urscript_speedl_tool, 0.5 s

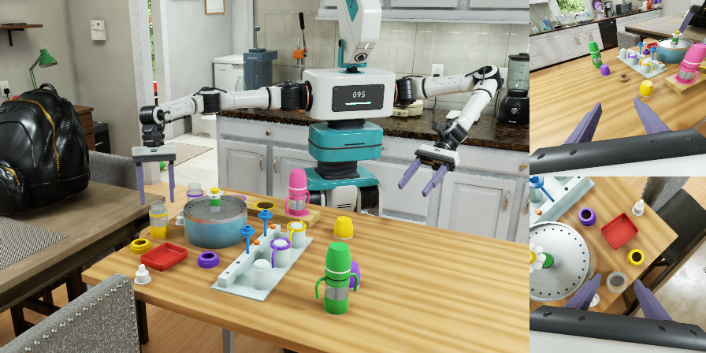R -333 590 1450, 5 97 -25, -98 0 -18, 78. L 464 560 1467, -64 53 -56, -66 0 75, 75. Base. Camera 715, 0 33 94, 100 0 0

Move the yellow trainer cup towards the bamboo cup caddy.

speedl(in_tool([-0.027, 0.000, 0.101, 0.00, 0.00, 0.00]), a=5) # right
rq_move(100) # right
speedl(in_tool([0.000, 0.000, 0.000, 0.00, 0.00, 0.00]), a=5) # left
rq_move(106) # left
set_base([0.000, 0.000, 0.000])
